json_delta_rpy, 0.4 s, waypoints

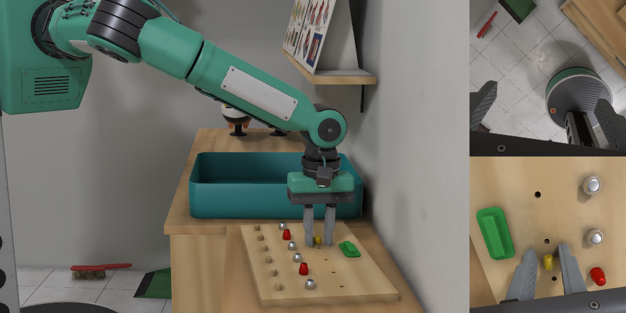R 322 -801 28, 0 -1 -100, -89 46 0, 25. L 552 371 437, 0 0 -100, 0 -100 0, 110. Base. Camera -349 -1546 431, 53 81 -24, 84 -55 0

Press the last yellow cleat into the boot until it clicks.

{"right": {"position": {"x": -0.4, "y": -0.1, "z": 19.8}, "rotation": {"roll": -0.1, "pitch": -0.1, "yaw": 0.0}}, "left": {"position": {"x": -0.1, "y": 0.3, "z": 0.0}, "rotation": {"roll": -0.1, "pitch": -0.1, "yaw": 0.0}}}
